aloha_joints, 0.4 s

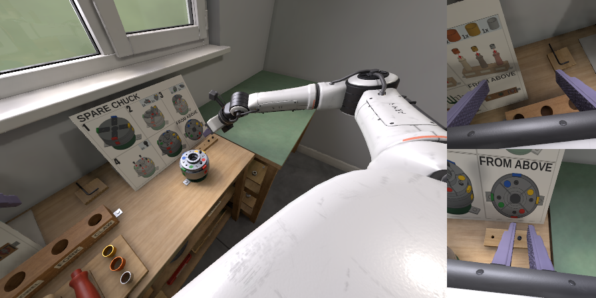R joints 89 59 -104 99 -118 41 40, 618 -287 70, 62 15 -77, 24 -97 0, 22. L joints 67 67 -53 125 -120 91 60, 506 321 192, 57 10 -82, 17 -98 0, 128. Torso joints 312. Base. Camera 137 -46 503, 58 -39 -71, -56 -83 0
[1.162, 1.163, -0.926, 2.178, -2.101, 1.590, 1.047, 1.00, 1.553, 1.035, -1.822, 1.727, -2.057, 0.722, 0.700, 0.17, 0.312, 0.000, 0.000, 0.000]

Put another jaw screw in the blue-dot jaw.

[1.162, 1.163, -0.927, 2.177, -2.102, 1.591, 1.047, 1.00, 1.504, 1.022, -1.827, 1.696, -2.096, 0.660, 0.693, 0.17, 0.312, 0.000, 0.000, 0.000]
